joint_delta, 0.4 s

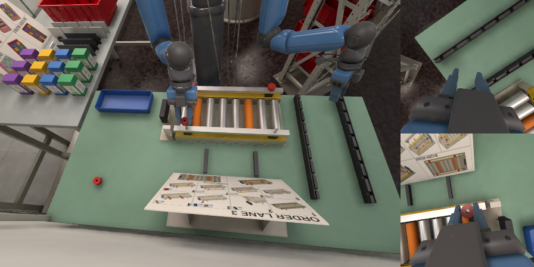R joints -17 -7 134 -13 -101 23, 437 -156 157, 46 -9 -88, -19 -98 0, 29. L joints 35 -1 125 0 -106 0, 396 438 128, 25 18 -95, 57 -82 0, 41. Torso joints 733. Base. Camera 777 -103 730, -44 0 -90, 12 99 -6

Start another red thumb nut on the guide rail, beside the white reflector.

R498493493499513505490 B500500500
